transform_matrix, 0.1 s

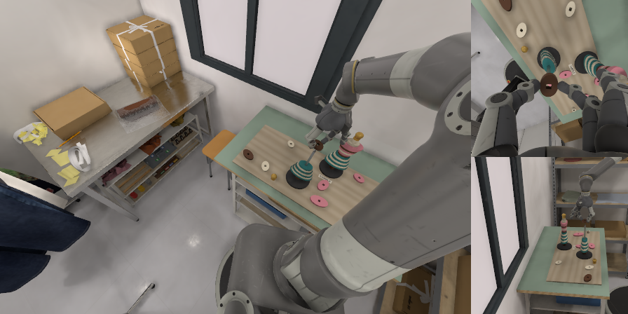R 511 -67 313, 1 0 -100, 52 -85 0, 32, tips 0 -30 176, 30 95 176, 0 26 177, -30 95 176. Base. Camera 9 170 869, 55 11 -83, 19 -98 0
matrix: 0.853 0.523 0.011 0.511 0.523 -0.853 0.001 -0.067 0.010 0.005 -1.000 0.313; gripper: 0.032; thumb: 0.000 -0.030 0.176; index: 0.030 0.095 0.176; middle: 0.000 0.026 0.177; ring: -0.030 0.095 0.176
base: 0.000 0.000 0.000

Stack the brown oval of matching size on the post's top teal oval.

matrix: 0.848 0.530 0.003 0.507 0.530 -0.848 0.000 -0.068 0.002 0.002 -1.000 0.308; gripper: 0.018; thumb: 0.000 -0.022 0.173; middle: 0.000 0.015 0.174
